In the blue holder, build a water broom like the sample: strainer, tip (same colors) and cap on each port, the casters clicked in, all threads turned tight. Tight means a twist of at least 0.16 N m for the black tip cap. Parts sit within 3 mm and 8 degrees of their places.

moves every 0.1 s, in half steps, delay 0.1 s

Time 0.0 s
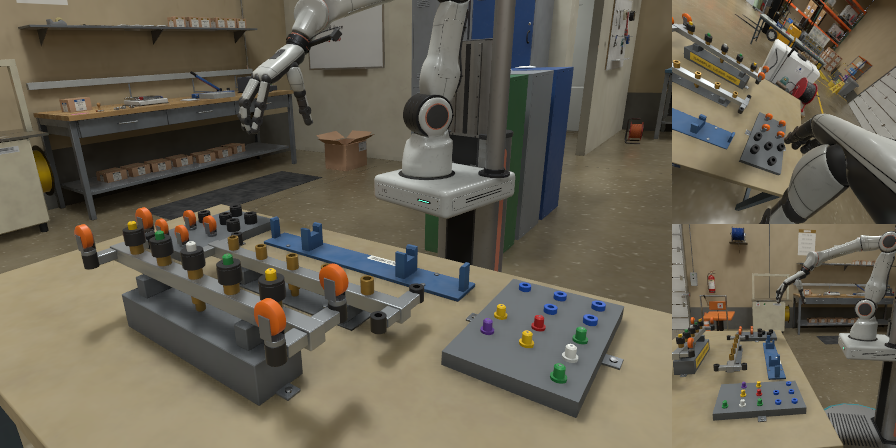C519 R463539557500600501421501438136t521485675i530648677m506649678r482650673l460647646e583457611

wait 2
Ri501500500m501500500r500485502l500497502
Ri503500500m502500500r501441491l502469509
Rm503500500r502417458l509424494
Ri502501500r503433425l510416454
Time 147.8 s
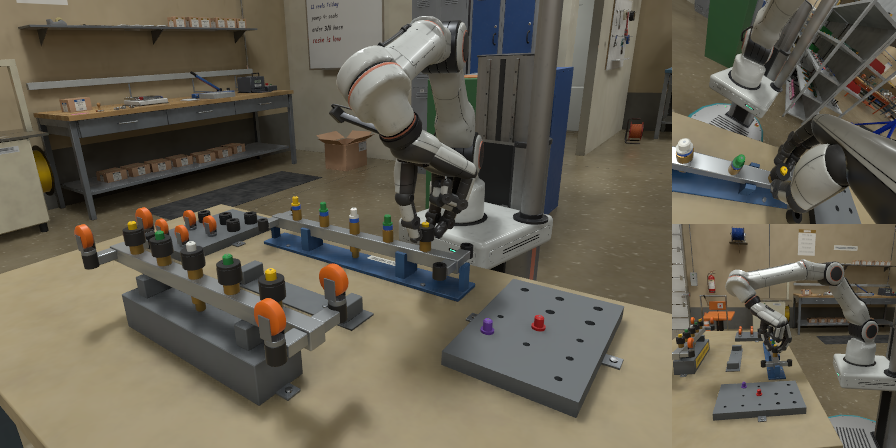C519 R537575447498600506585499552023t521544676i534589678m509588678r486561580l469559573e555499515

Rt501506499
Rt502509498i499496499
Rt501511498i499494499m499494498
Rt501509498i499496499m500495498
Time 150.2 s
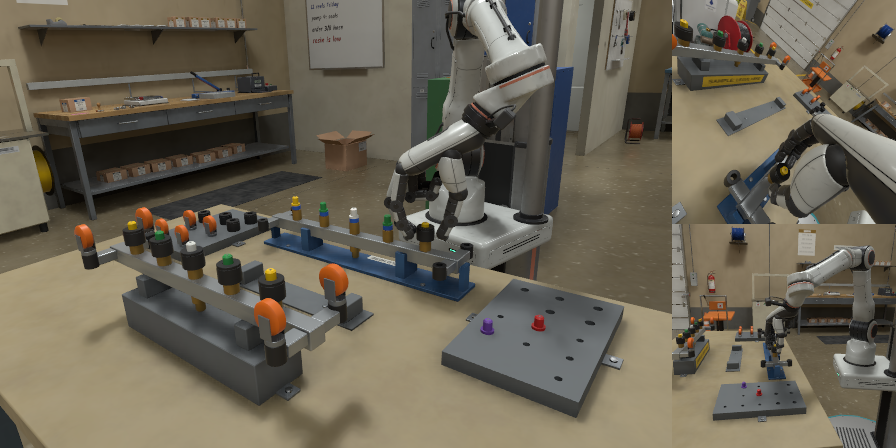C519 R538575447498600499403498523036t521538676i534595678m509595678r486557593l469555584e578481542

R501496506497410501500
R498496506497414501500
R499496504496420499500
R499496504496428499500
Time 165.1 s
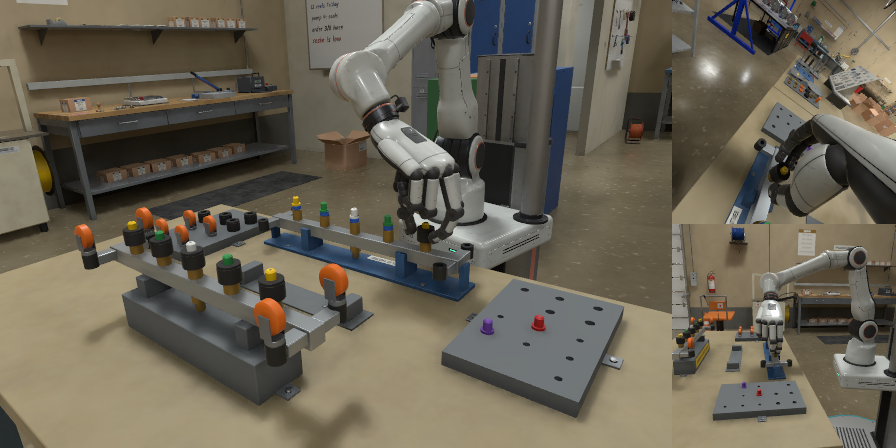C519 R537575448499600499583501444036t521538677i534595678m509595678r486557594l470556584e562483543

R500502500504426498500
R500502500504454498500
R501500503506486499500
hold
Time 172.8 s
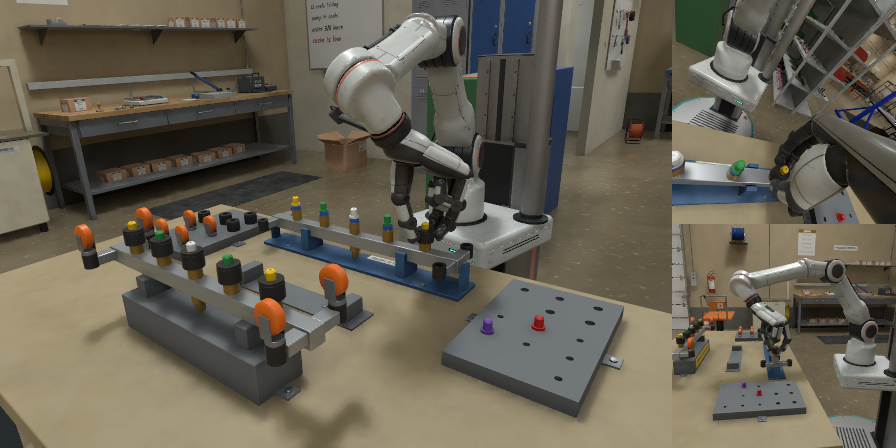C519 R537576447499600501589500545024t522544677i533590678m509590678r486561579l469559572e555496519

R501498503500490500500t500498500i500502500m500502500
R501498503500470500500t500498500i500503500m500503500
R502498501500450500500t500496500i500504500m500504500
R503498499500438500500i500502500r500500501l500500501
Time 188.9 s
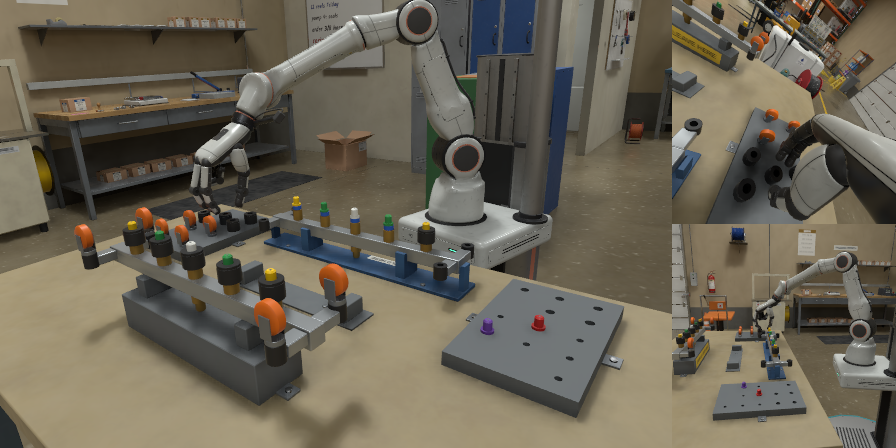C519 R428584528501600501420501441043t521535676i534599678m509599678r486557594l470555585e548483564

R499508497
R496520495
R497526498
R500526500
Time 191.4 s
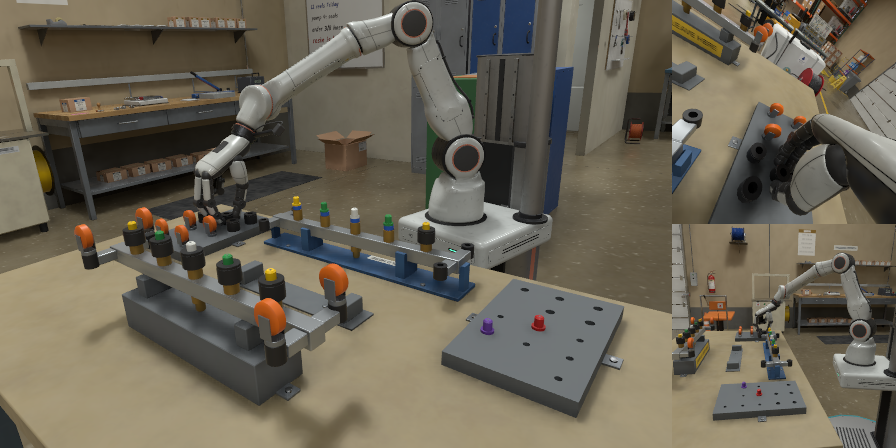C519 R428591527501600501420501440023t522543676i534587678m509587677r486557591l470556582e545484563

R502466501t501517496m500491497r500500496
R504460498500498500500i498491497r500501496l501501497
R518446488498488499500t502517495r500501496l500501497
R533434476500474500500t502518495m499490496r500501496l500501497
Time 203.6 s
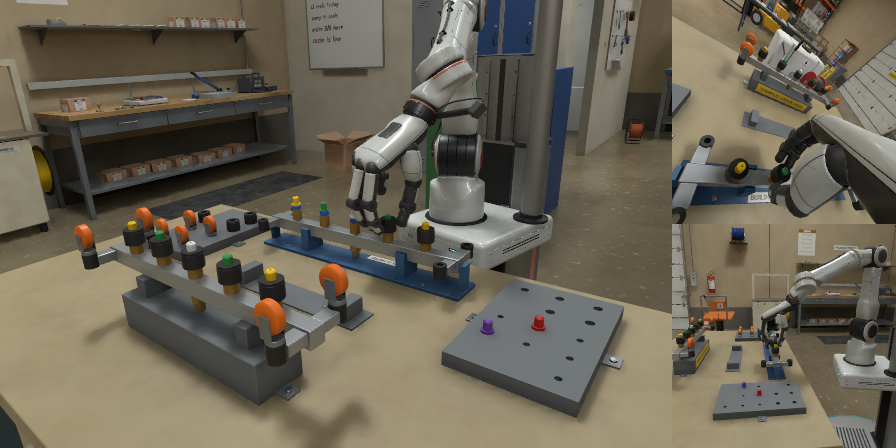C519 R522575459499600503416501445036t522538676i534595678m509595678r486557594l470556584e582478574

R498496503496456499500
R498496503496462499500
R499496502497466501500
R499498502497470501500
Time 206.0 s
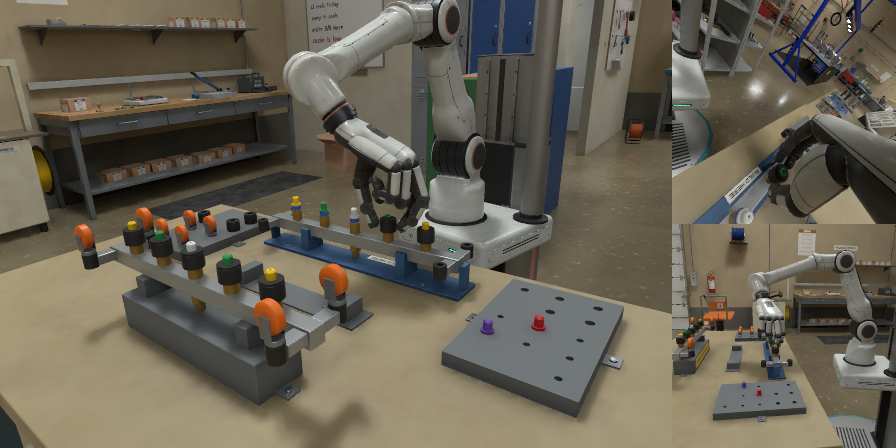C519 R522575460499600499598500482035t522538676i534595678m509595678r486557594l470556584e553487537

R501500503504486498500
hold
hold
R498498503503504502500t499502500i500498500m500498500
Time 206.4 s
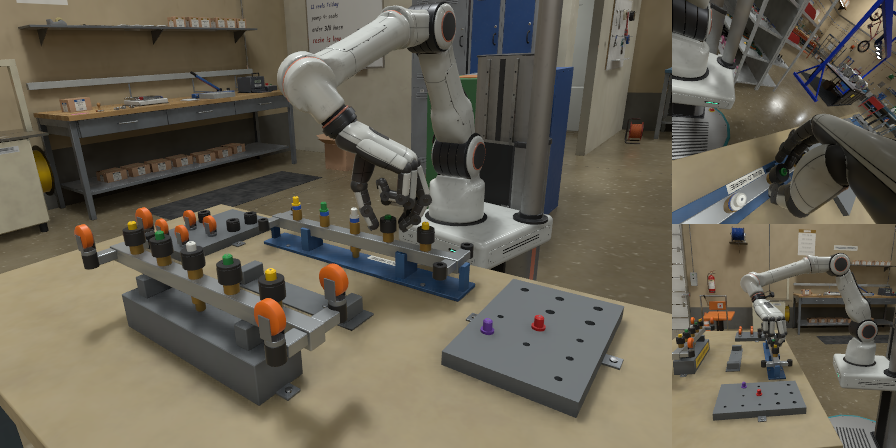C519 R522575460501600500600499495035t522538676i534595678m509595678r486557594l470556584e552488535

R494498505503506502500t499505500i500496500m500495500
R495496504502506501500i500496500
R498498503500508500500t500504500i500496500m500496500
R501498503500508500500t501502499i500499499m500499499r500500499
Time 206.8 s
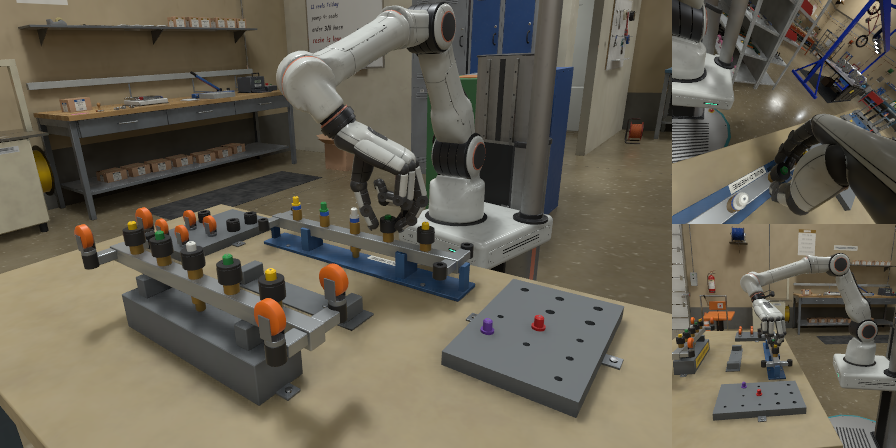C519 R521575460500600502600500491028t521542676i534592678m509591678r486557594l470556584e552488535

R499498504500512500500t501507498i499497499m499497498r500500496l500500497
R499498504499534502500t501512496i499495498m499495497l501500496
R501498506499560502500t501511497r500500496
R501496506497576501500t501511497i499494498m500494498r500500496l501501496
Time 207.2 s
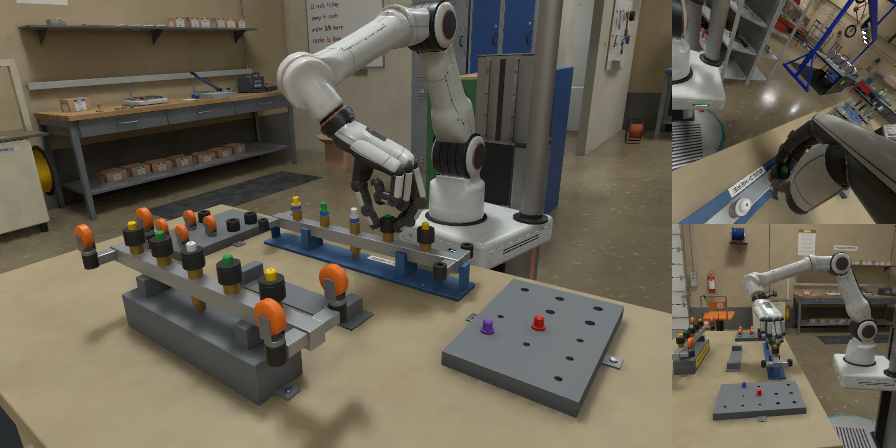C519 R521575460500600503596501471023t521546675i534590677m508590677r486557590l470556581e555485541

R501496506497584501500t502511497i499494498r500500496
R502496504497584501500t502512497i499493499m500493499r500501496l500501497
R502496504496580502500m500493498r500501496l500501497
R502496504496578502500t502513497r500501496l500501497
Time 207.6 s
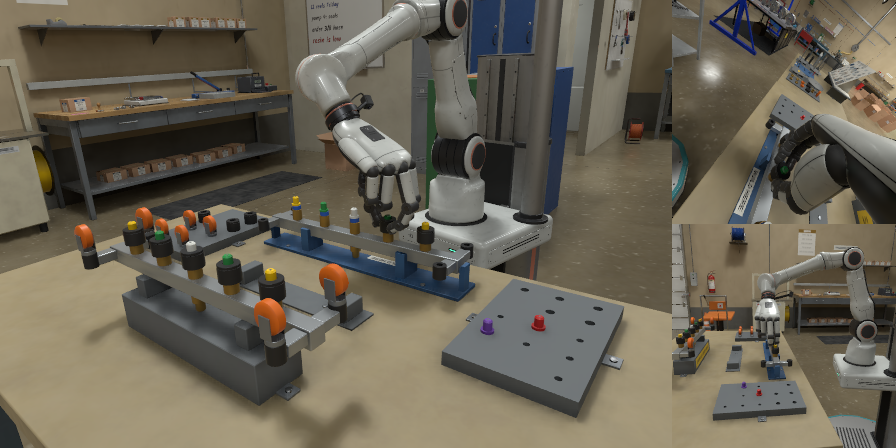C519 R521575461501600503567502426023t521546675i534590677m509589677r486557586l470557577e563480551

R504498505498572503500
R502498504498564503500t502514496i498493498r499501497l500501497
R502498504498560503500
R502498504498554503500
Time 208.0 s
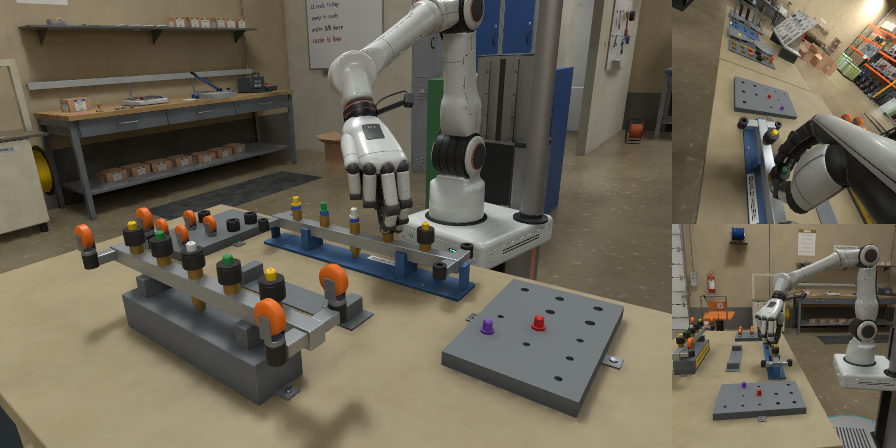C519 R522575461502600502513502401022t521546676i534590678m509589677r486558581l469558573e578477566

R503498502498548503500r500502499l500501499
R503498502499542504500
R502498501501538503500
R501498503501534503500
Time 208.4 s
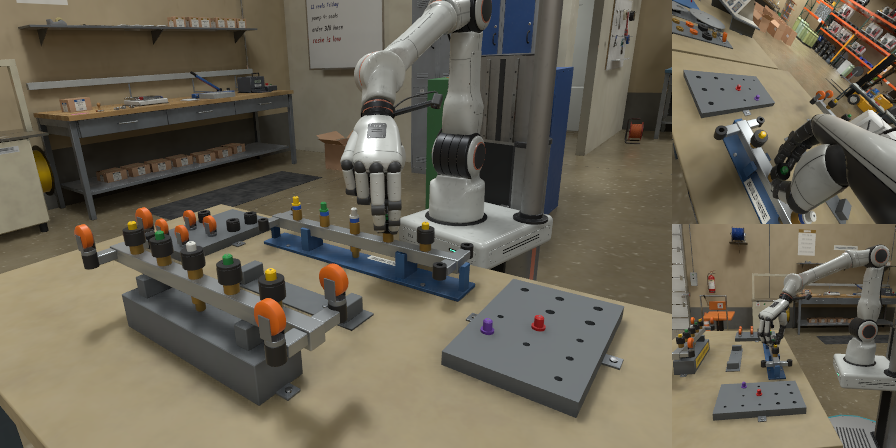C519 R522575461501600501477501403022t521546676i533590678m509589677r486560580l469560572e583478573

R502498504501532503500
R502498501499530502500
R502498501500530500500
R501498503502530501500
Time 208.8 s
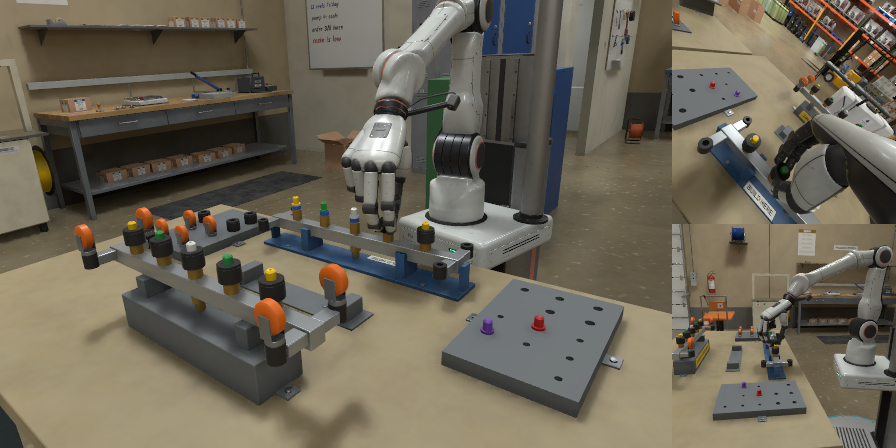C519 R522575461500600500454501411022t521546676i533590678m509589677r486560580l469560572e585478576

R502498501502530501500
R502498501502530501500
R502498501502534501500
R502498501502538501500
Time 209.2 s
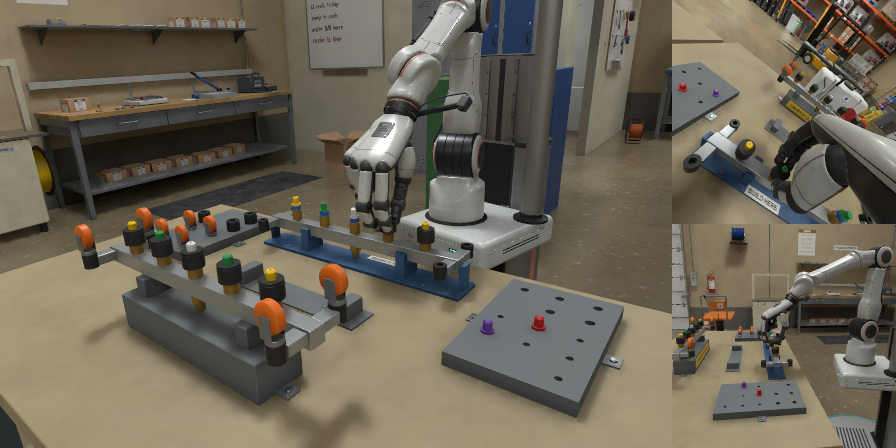C519 R522575460500600501437501422022t521546676i533590678m509589677r486560580l469560572e584478577

R502498501502542501500
R502498501502550501500
R502498501502562501500
R500498500502574501500
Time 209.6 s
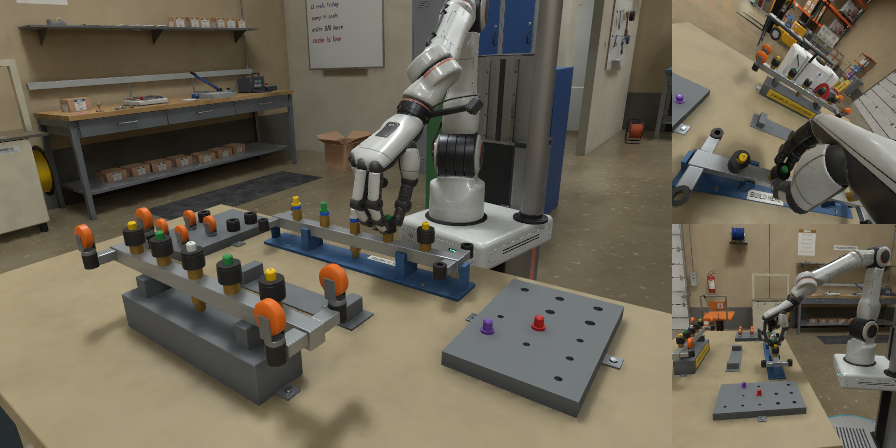C519 R522574460500600500412500452022t521546676i533590678m509589677r486560580l469560572e581478573

R501498498502584501500
R501498498503592499500
R501498498503596499500
R498498499504598498500
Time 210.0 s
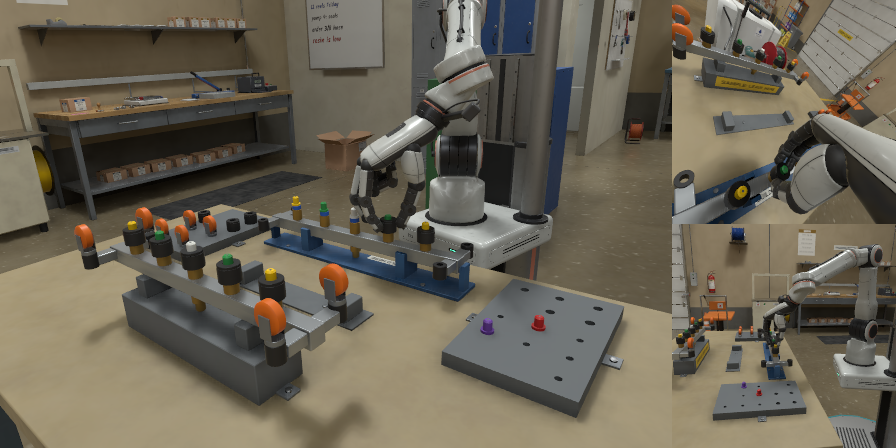C519 R522574460499600499400499507023t521546676i533590678m509589677r486560580l469560572e577478560

R498498499504602498500
R498500499504606498500
R498500499504606498500
R499500502502606497500
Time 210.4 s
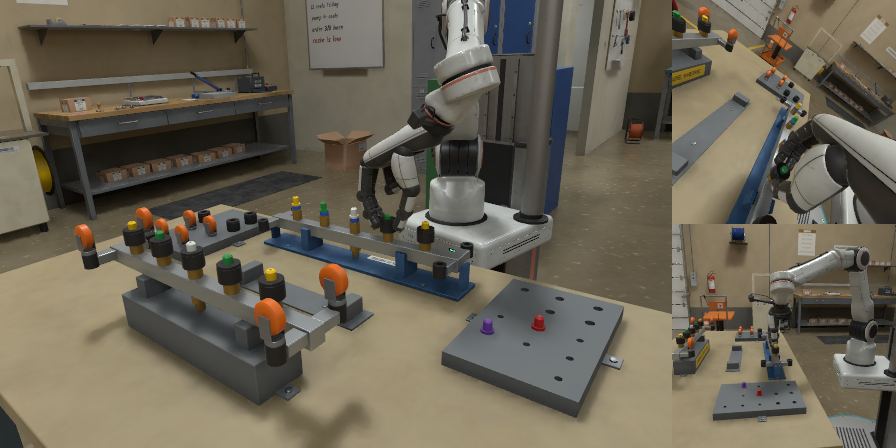C519 R522574459498600499433499574023t521546676i533590678m509589677r486560580l469560572e572483536

R499498502499606497500
R497498501499608497500
R497498501501604496500
R498498503499602497500
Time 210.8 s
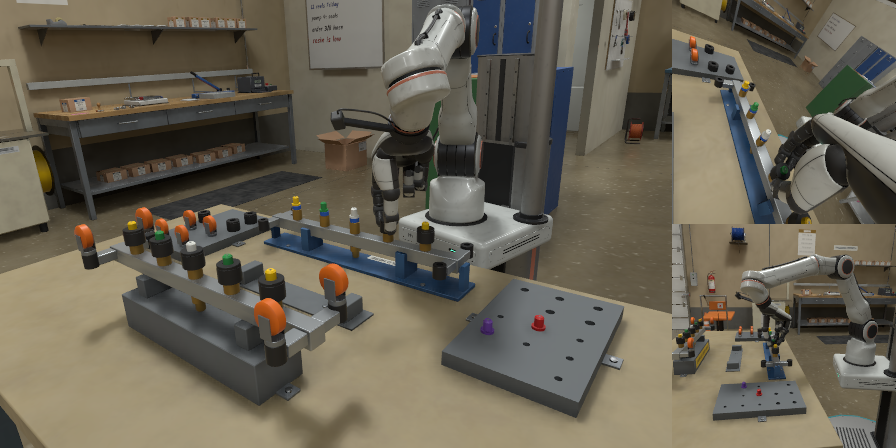C519 R521575459497600501518499598022t521546676i533590678m509589677r486560580l469560572e559494520

R499498504498596496500
R499498504498588496500
R499498504497574498500
R501496503497546498500
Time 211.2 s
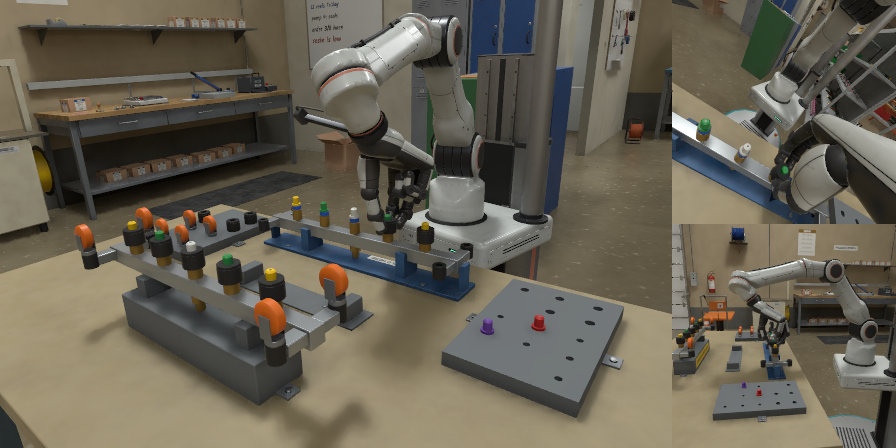C519 R521575459498600503572500569022t520546676i533589678m509589677r486560580l469560572e552496521

R501496503
hold
hold
hold
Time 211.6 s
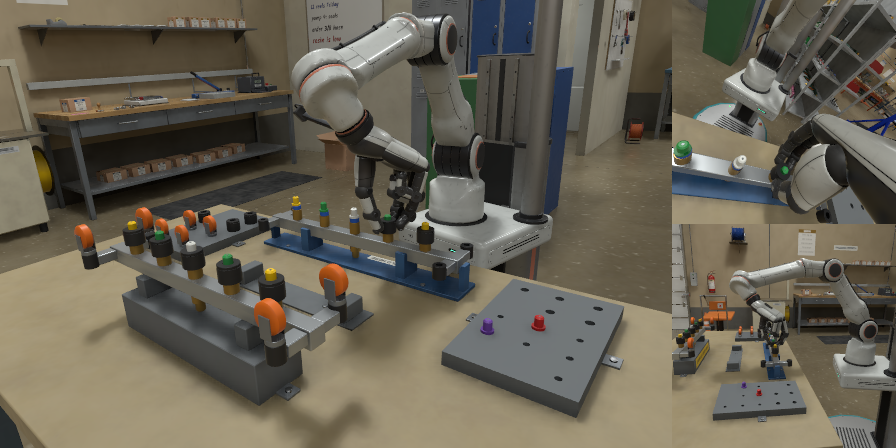C519 R521575460499600502584500554022t520546676i533589678m509589677r486560580l469560572e551495523

R501498503498528499500
R501498503498550499500
R499496504498538499500
hold
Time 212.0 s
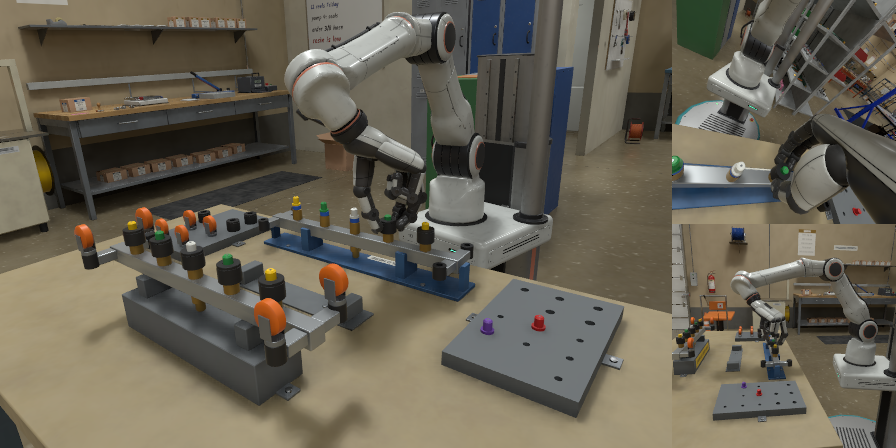C519 R521575460499600502593500537022t521546676i533590678m509589677r486560580l469560572e550493526

R501498503
hold
Rt501510497i499494498m500495498r500501499
R501496503500498500500t500503499i500498499m500498499r500501500
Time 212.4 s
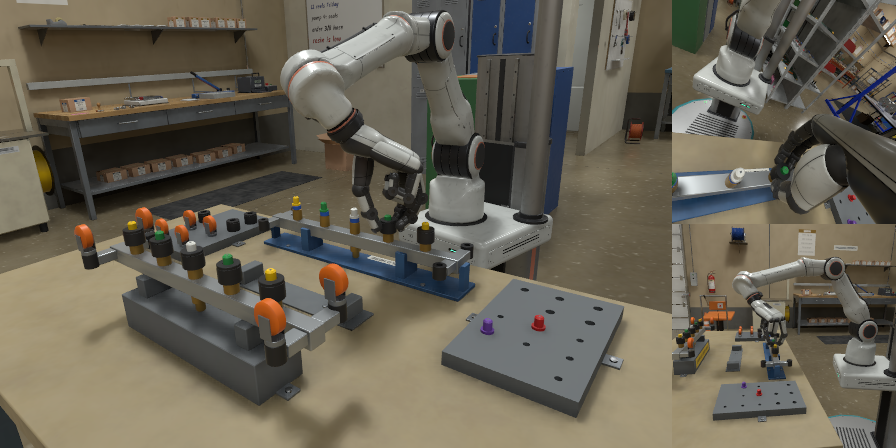C519 R521575460500600502595500532023t521546676i533590678m509589677r486560580l469560572e550493527

R501496503500494500500t500499500i500501500m500501500r500499500
R501498503500494500500t500499500i500501500m500501500r500499500
R501498503499490502500t500499500i500502500m500502500
R501498503500468500500t500498500i500502500m500502500
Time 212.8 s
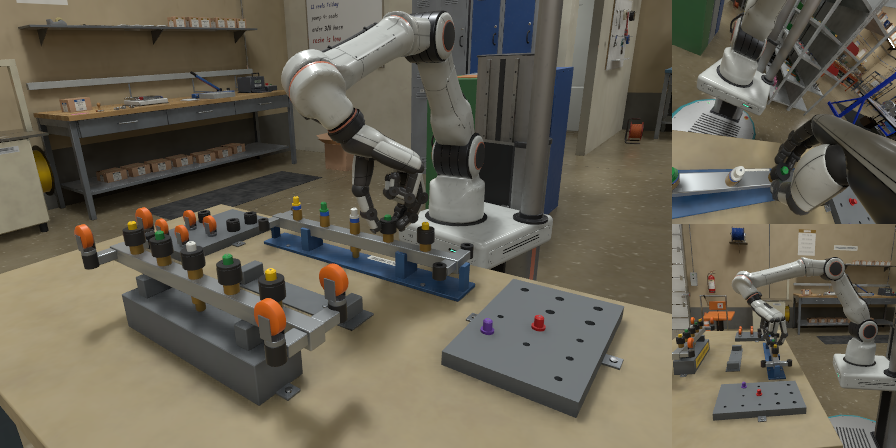C519 R521575460499600501593500537027t520543676i534592678m509591677r486560580l469560572e550493526

R502496501500444500500t500497500i500503500m500503500
R503498499500430500500i500502500
R503500499502424501500r500500502l500499501
R503502502502414501500t501498500m500501500r500497504l501498505
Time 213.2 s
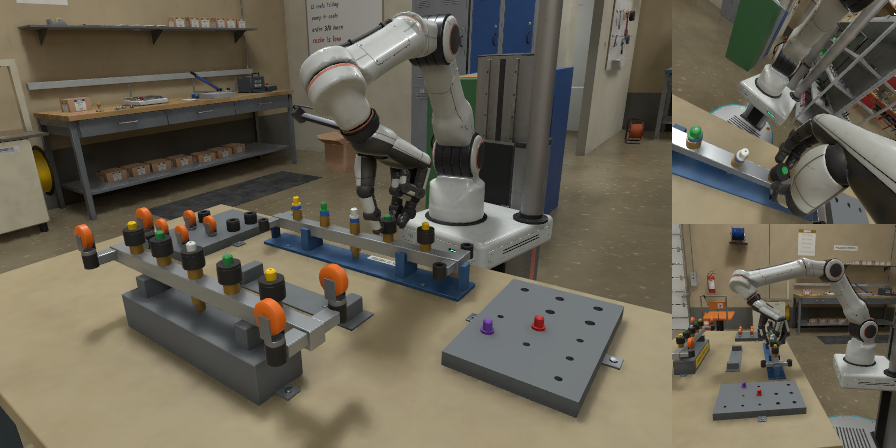C519 R521575459500600500570500571032t520541676i534594678m509594677r486560580l469560572e552495522

R503500502502404501500r500498508
R503498502503396502500t501498501l501498507
R503498502503396502500r500500504l500499505
R505498503501394503500i500501500r500500503l500500504
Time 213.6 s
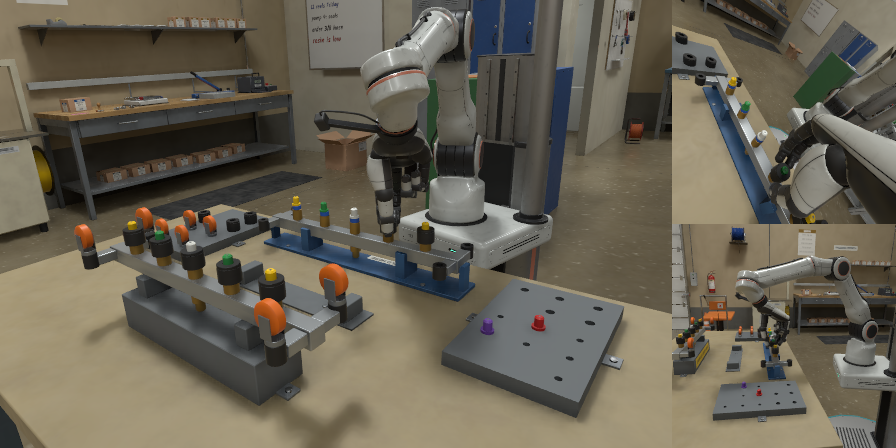C519 R522575459500600500494500600035t521538677i534594678m509595677r486557588l469556580e563492522

R505496503501392503500r500500503l500500502
R504496505501394503500r499500503l501500502
R502496504501394503500r499500503
R502496504499396502500r500500503l501499502
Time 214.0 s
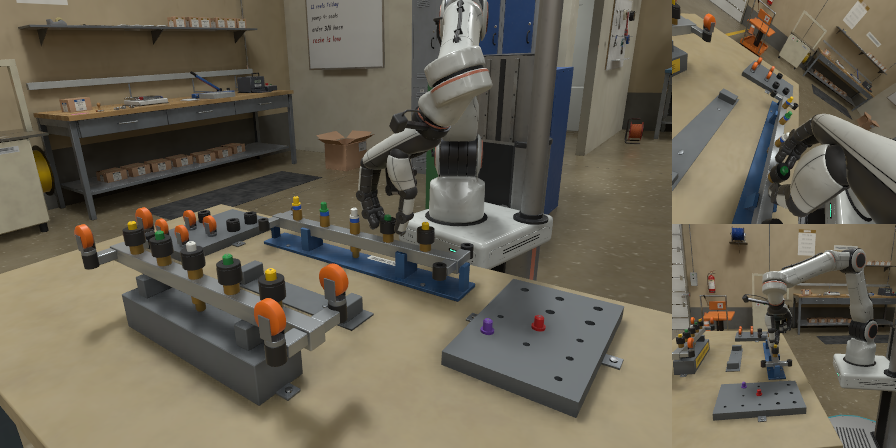C519 R522575459500600501424499565035t521538677i534595678m509595677r486557592l470557583e573482539

R504496505499396502500
R503496507497400501500r500500501
R501496506497404501500
R499498504497410501500
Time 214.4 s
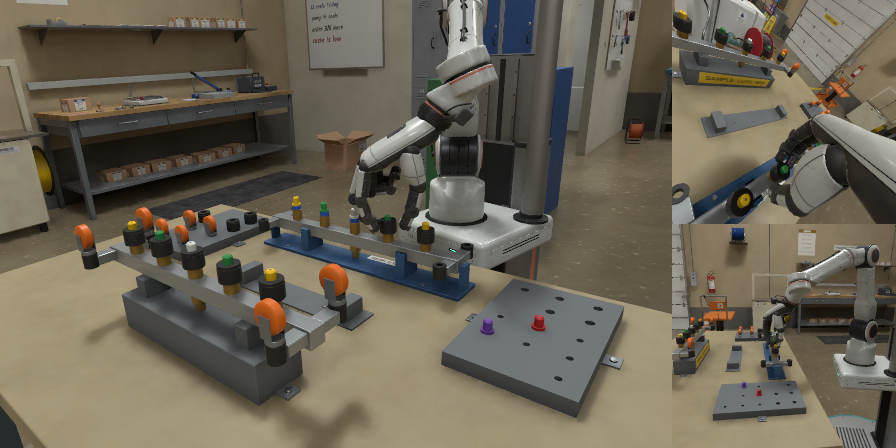C519 R522575460500600502400500494035t521538677i534595678m509595677r486557594l470556584e578478562

R501498506497414501500
R499496504496426499500
R499496504496438499500
R498498503496450499500
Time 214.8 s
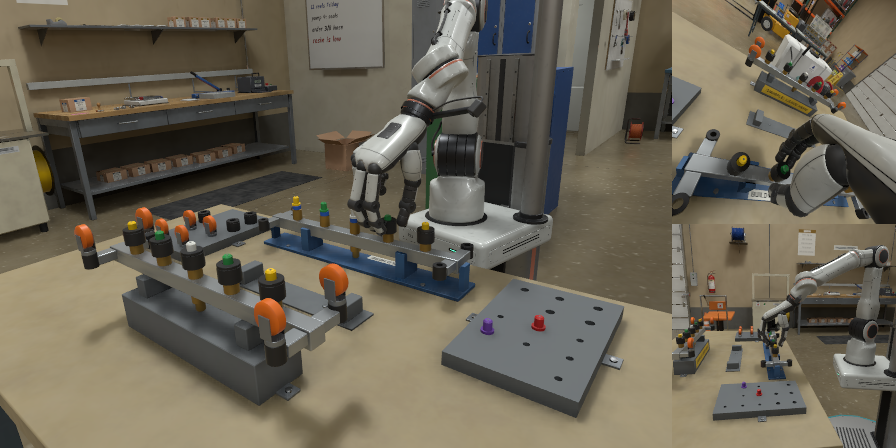C519 R522575460500600503417501445035t521538677i534595678m509595677r486557594l470556584e581478573

R498498503496458499500
R498496503496464499500
R498496503497466501500
R498498503498468499500
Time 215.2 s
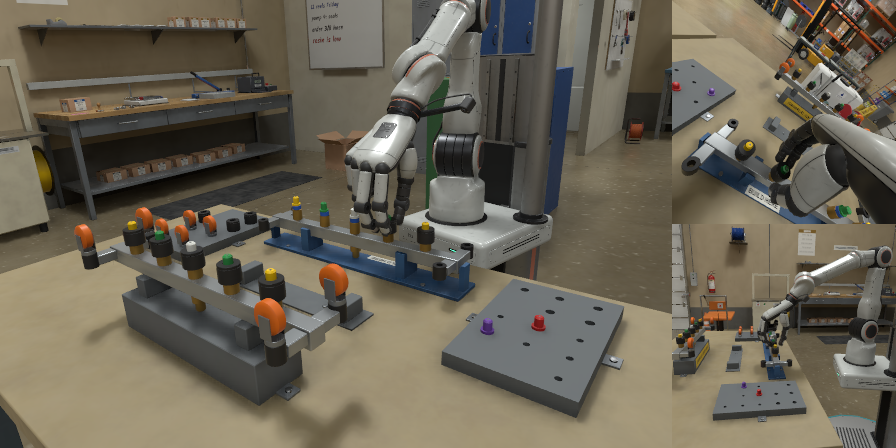C519 R522575461500600502438501421035t521538677i534595678m509595677r486557594l470556584e584478577

R499500502498472499500
R499500502498472499500
R498498503498470499500
R496498502498470499500
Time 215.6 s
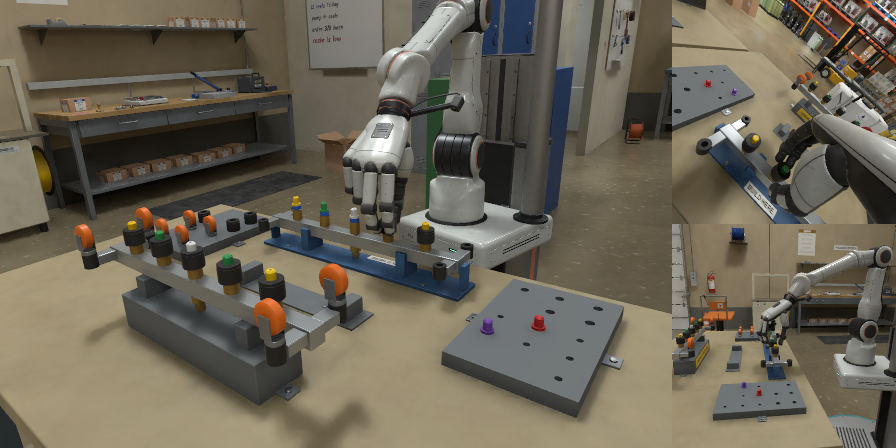C519 R522575461499600502458501409035t521538677i534595678m509595677r486557594l470556584e584478576

R499498502498468499500
R500498500498464499500
R497498501498462499500
R496500502499458497500
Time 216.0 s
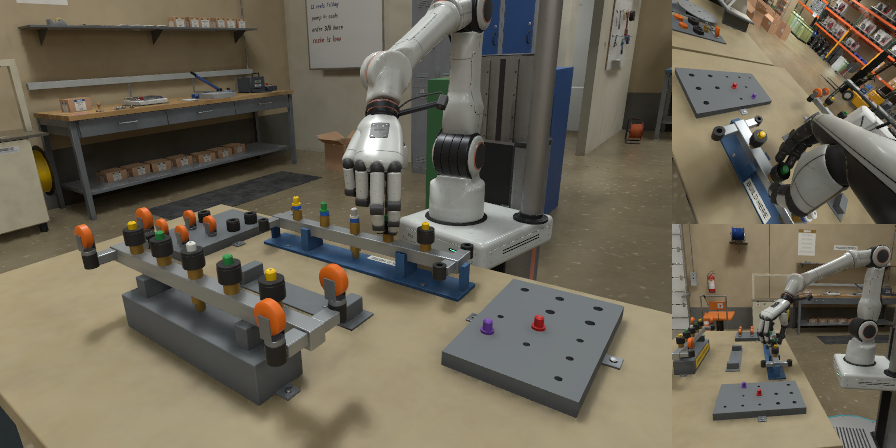C519 R522575461499600501487501401035t521538677i534595678m509595677r486557594l470556584e582478571

R499500502499452497500
R499500502499446497500
R497500501501442498500
R497500501501434498500
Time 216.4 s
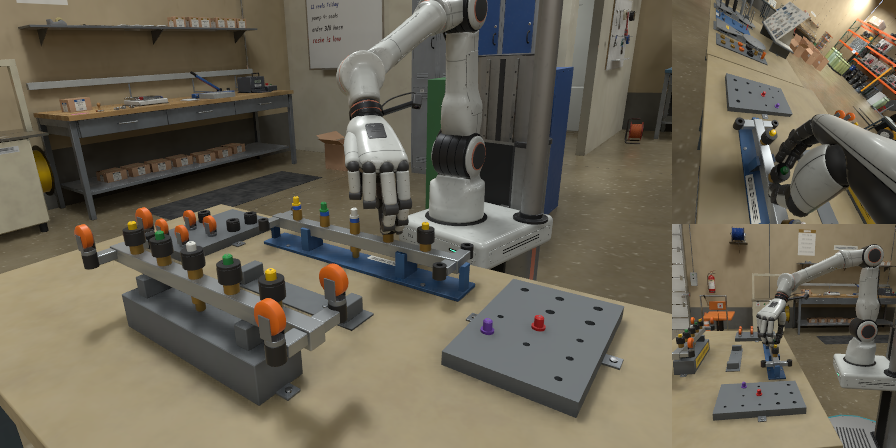C519 R522575461499600501522501402035t521538677i534595678m509595677r486557594l470556584e577477566

R497500501501428498500
R497500501502422497500
R497500501502418497500
R499502502504418498500
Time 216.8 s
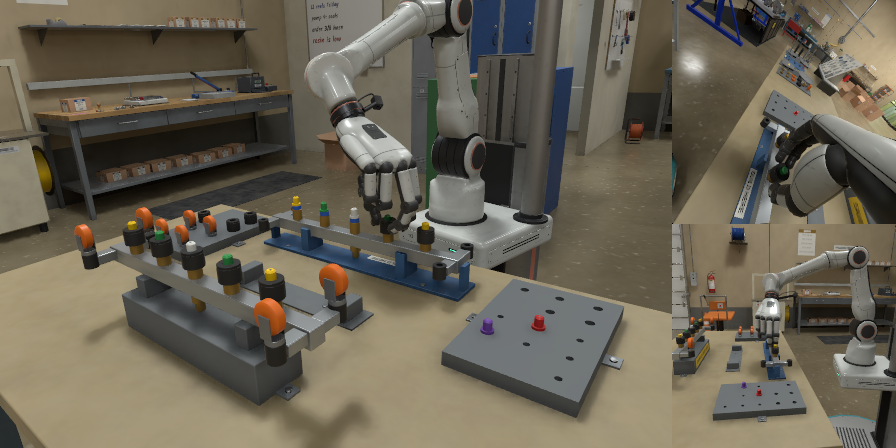C519 R521575460499600500571501429035t521538677i534595678m509595677r486557594l470556584e566480554

R499502502504418498500
R500502500504422498500
R500500500504432498500
R500500500506458499500
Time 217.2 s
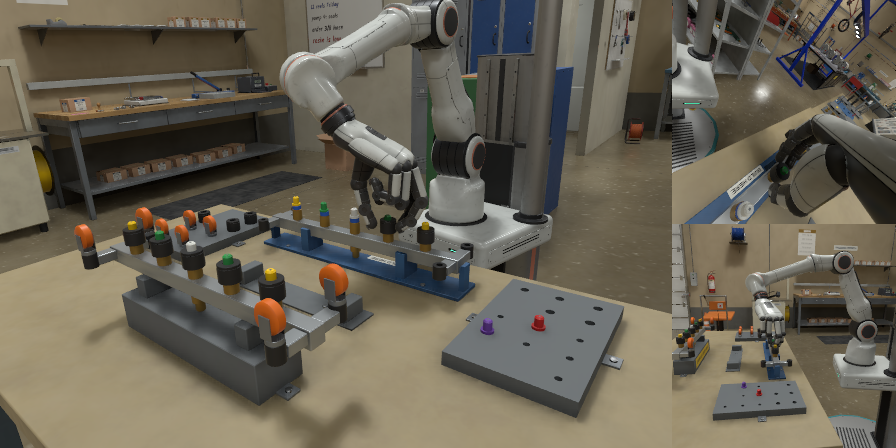C519 R521575460500600499599500488035t521538677i534595678m509595677r486557594l470556584e553487537

hold
R501500503504498501500
hold
Rt500503500i500498501m500498501
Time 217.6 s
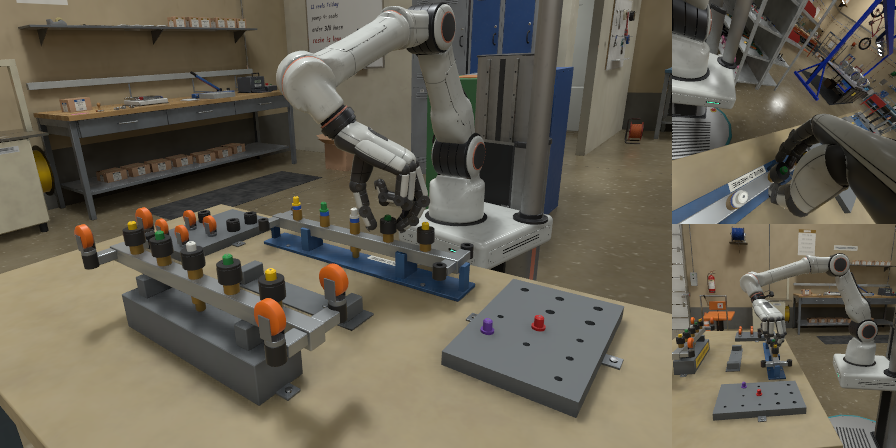C519 R521575460499600501600501494035t521538677i534595678m509595677r486557594l470556584e552488535

R499500504500504500500t500505500i500496501m500496501
R501500506500506500500t500505500i500495500m500495500
R501498506500506500500t500502499i500498499m500499499
R501496503500506500500t500506498i500496498m500497498r500500498l500500499
